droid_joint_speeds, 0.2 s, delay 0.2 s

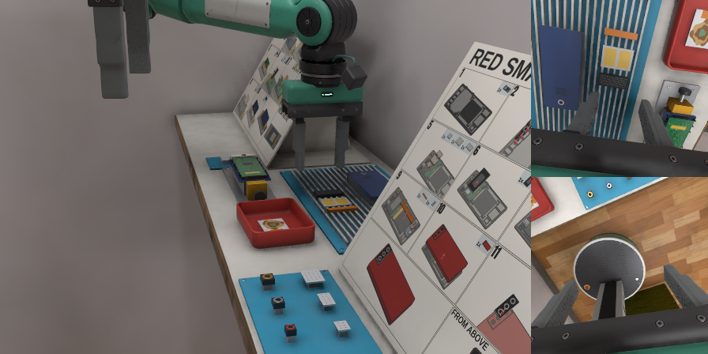R joints 50 43 -74 134 -120 100 -96, 368 -146 256, 0 0 -100, 0 -100 0, 110. L joints 35 27 -53 81 43 -86 -39, 581 192 62, -1 0 -100, -98 -19 1, 52. Torso joints 845. Camera 482 -724 356, 2 94 -33, 100 -2 0

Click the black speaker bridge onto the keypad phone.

[0.00, 0.00, 0.00, 0.00, 0.00, 0.00, 0.00, 0.00, -0.01, -0.05, -0.02, -0.13, -0.03, 0.10, -0.04, 0.53, 0.000]
